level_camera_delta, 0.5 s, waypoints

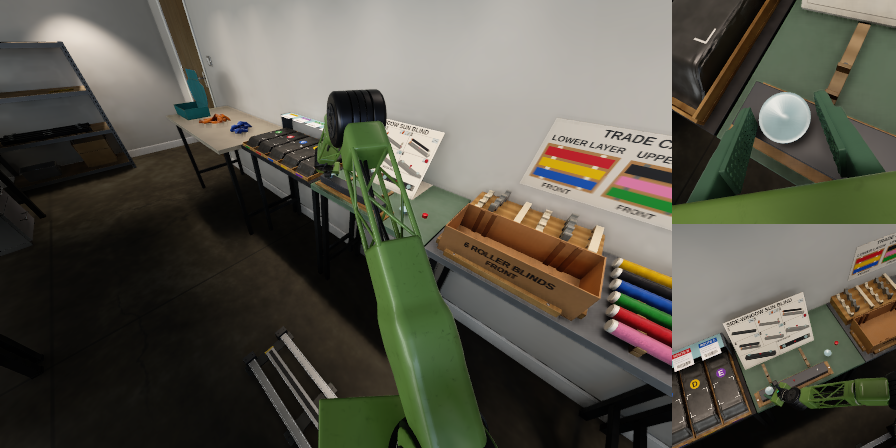R -25 575 1139, 11 66 74, 99 0 -15, 58. Base. Camera 1558, 0 63 77, 100 0 0

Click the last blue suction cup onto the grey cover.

R542461471499505500500 B500500500
